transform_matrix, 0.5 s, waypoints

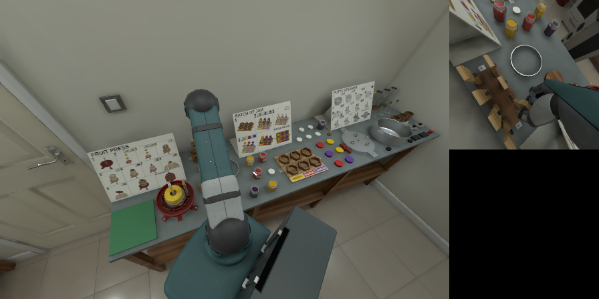R 530 -374 155, 58 -20 -79, -75 25 -61, 0, tips 18 52 118, 23 55 76, 5 54 80. Base. Head -53 49. Camera -13 110 903, 40 -53 -75, -80 -60 0
matrix: -0.316 -0.751 0.580 0.530 -0.949 0.247 -0.197 -0.374 0.005 -0.613 -0.790 0.155; gripper: 0.000; thumb: 0.018 0.052 0.118; index: 0.023 0.055 0.076; middle: 0.005 0.054 0.080
base: 0.000 0.000 0.000
head: -0.926 0.853

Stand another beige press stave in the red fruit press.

matrix: 0.592 -0.617 0.519 0.508 -0.805 -0.487 0.339 -0.234 0.044 -0.618 -0.785 0.197; thumb: 0.020 0.062 0.113; index: 0.022 0.053 0.076
head: -0.911 0.852
